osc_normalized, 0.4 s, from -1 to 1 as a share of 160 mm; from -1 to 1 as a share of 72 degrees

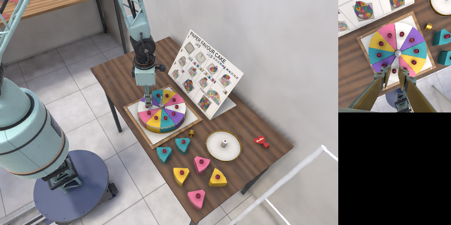R 579 -151 119, 0 0 -100, -54 -84 0, 29. Base. Camera 265 -797 971, 33 49 -80, 83 -56 0

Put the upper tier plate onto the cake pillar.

[0.430, -0.377, 0.035, 0.000, 0.000, 0.000, 0.45, 0.000, 0.000, 0.000]
